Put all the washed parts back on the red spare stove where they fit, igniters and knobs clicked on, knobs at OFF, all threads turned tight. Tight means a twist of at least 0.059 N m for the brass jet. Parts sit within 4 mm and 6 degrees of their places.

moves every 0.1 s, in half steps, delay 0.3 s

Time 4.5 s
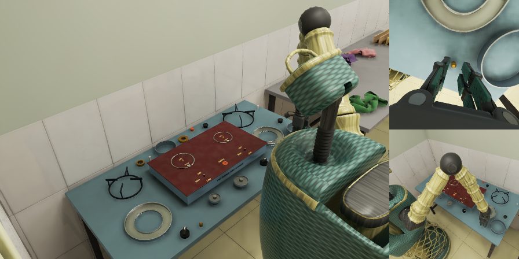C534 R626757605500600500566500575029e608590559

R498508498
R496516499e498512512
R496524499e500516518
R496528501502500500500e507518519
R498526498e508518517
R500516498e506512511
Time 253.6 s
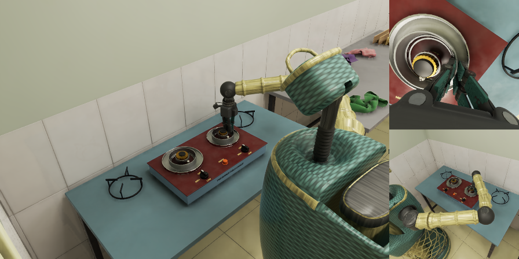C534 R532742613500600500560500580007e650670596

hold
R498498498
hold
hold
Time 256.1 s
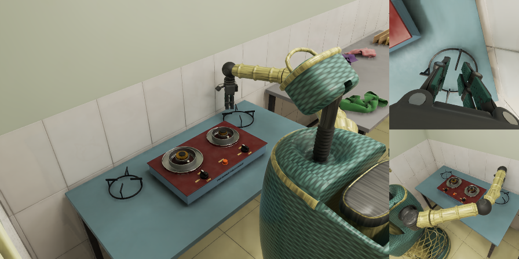C534 R538742675500600499495501600029e631674599

R498506498
R498506498
hold
R500502500e502508500
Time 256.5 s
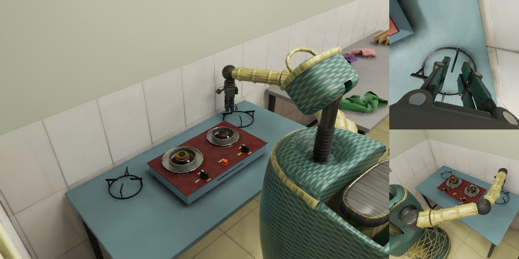C534 R538747676500600500493500600029e629676599

hold
R500500498
hold
hold
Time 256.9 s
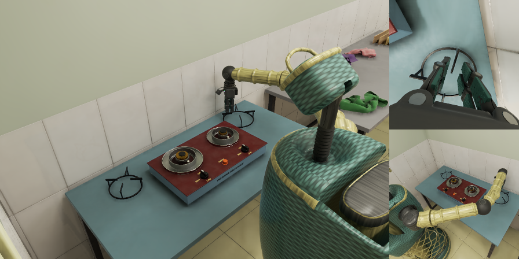C534 R538748676500600500493500600029e629677599

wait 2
R498504498
R494512497500498500500
R492522497
R494526497500498500500
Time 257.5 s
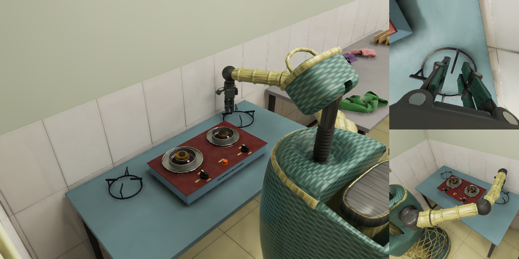C534 R538748676500600500493500600029e629678599

R497522496
R500514498
R500506498
hold
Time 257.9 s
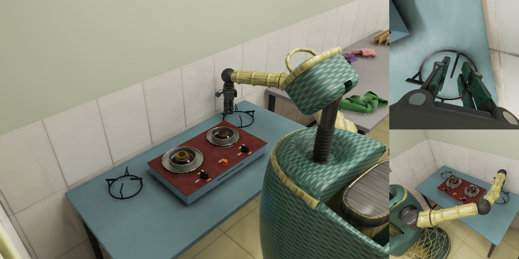C534 R536752676500600500491500600029e628679599

R500500498502500500472
hold
R498498500500500500500
R498498500
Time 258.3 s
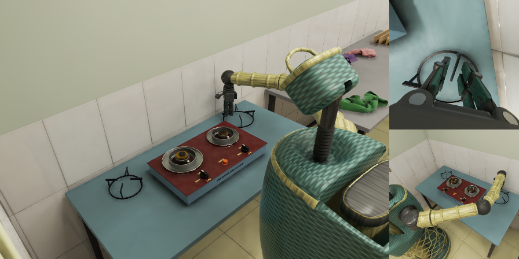C534 R536754676500600500491500600029e628680599

hold
hold
hold
hold
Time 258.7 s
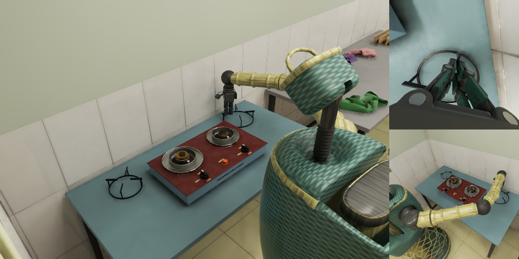C534 R536754676500600500491500600005e628680599

R500496498
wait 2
R500492498
R500484498
R500466498e502490500
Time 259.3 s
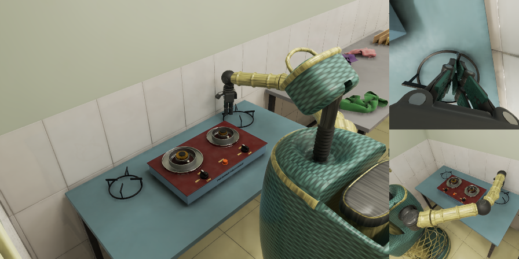C534 R537754676500600500491500600005e628680599

R498448498e500486500
R498424498e502470498
R498408498e500458498
R499398496e498456498
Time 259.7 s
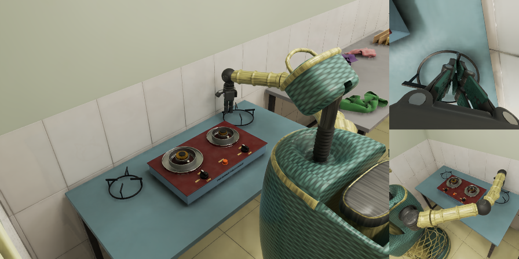C534 R537750676499600500491500600005e629679599

R497398496e497460496
R492404489e497462496
R485420478
R470438460500502498500
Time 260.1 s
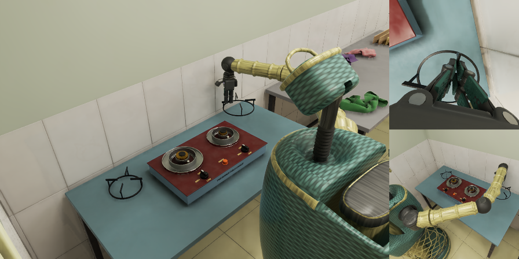C534 R536731676499600500491500600005e629671599

R458458441
R447478427500502498500e496490499
R440492415500502500500e494500501
R435500410500504500500e492498499
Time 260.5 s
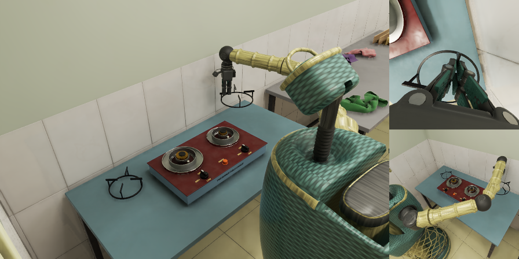C534 R532715669500600500492500600005e629664598

R432502406e482494500
R432502404500502498500e478494499
R432500406500504498500e470496500
R432502406498504500500
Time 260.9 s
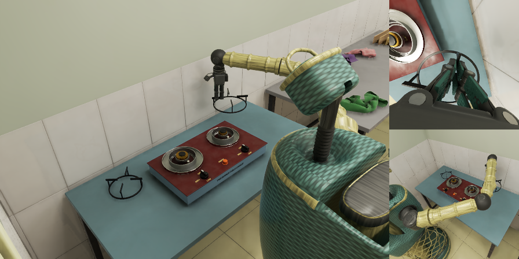C534 R520714651499600501495499600005e628662597

R432502404498502500500
R432502404500502500500e457490498
R432500404500504498500e451500499
R432504406
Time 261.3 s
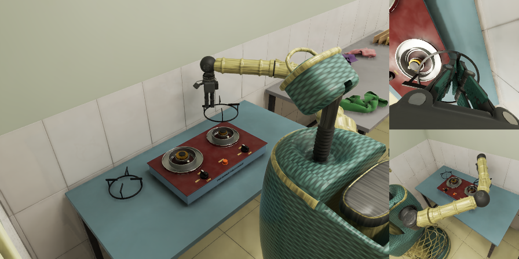C534 R506715631500600500497500600005e623661597

R432504406498502500500
R434502406500504500500e447496493
R434500404e440500492
R433502408500502498500e436494489
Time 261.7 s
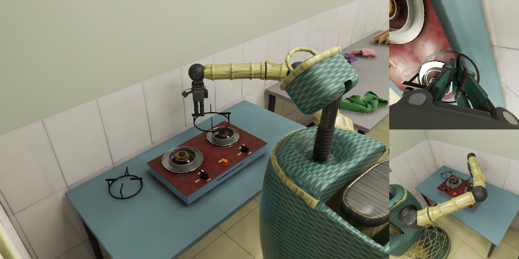C534 R492716610500600500500500600005e613659597

R432502406498502500500e429488486
R432502406500504500500e429492484
R434502406500504500500e429494482
R435504408e429496480
